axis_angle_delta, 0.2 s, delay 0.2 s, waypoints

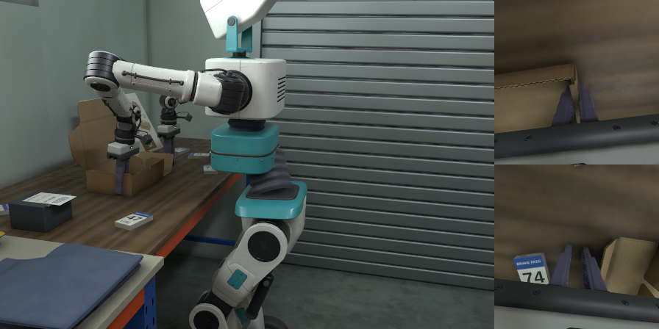R 433 -312 17, 0 0 -100, 3 100 0, 20. L 447 89 23, 15 0 -99, 3 100 0, 9. Base. Camera -255 1376 483, 20 -95 -25, -98 -21 3

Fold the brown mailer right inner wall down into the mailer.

right position: 0.1 1.2 -0.4; rotation: 0.85 -0.53 -0.07 0.8; gripper: 6.0
left position: 0.0 0.0 -0.6; rotation: -0.60 0.80 -0.08 0.6; gripper: 0.8
base: 0.0 0.0 0.0
